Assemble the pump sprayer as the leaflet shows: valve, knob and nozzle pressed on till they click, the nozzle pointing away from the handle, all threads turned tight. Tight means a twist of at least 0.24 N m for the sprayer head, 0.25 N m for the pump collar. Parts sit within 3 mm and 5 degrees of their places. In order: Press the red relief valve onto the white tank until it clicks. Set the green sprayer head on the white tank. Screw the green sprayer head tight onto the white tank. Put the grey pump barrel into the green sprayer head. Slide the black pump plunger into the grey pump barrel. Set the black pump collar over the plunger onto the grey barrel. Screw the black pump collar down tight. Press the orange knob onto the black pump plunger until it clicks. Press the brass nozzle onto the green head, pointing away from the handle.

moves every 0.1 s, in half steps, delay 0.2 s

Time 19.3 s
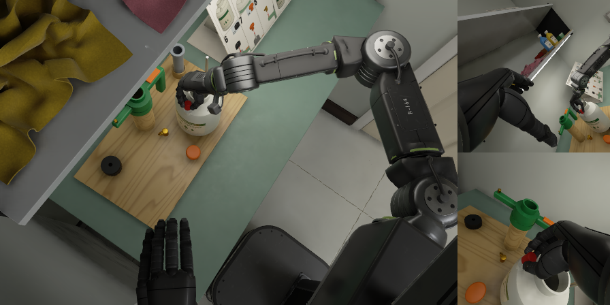C573 R494711341486597478417501555010t512527604i521548605m505549605r491536547l482535543e595662347 L495625249497582557504557418081t513510603i518411604m503410605r489410602l476412586e481637140

R499500494527500491500
R499502494527500489500
R499508494521500492500t503517494
R501516496
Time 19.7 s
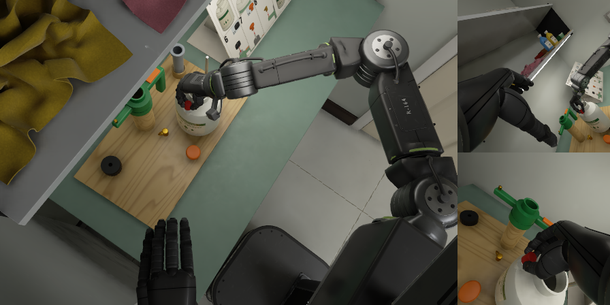C573 R494712341489599487417498555010t512527604i521548605m505549605r491536547l482535543e593662347 L495625249497582557504557418081t513510603i518411604m503410605r489410602l476412586e481637140

R504524497
R504526499
R502528500
R502530500t503519494i497489496m500492497e496506499
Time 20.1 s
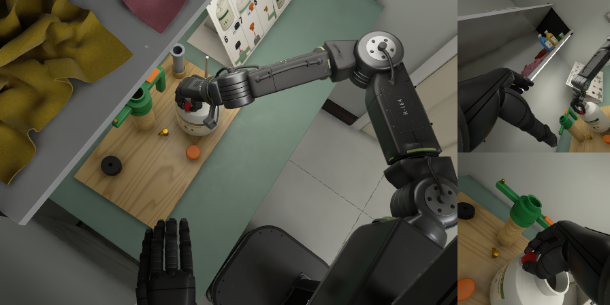C573 R494714341491599494417496555010t512527604i521548605m505549605r491536547l482535543e591663347 L495625249497582557504557418081t513510603i518411604m503410605r489410602l476412586e481637140

R502528500t503521492i497487495m500491496
Rt503523491i496486494
R502510502i497488495m499489495
R502498502
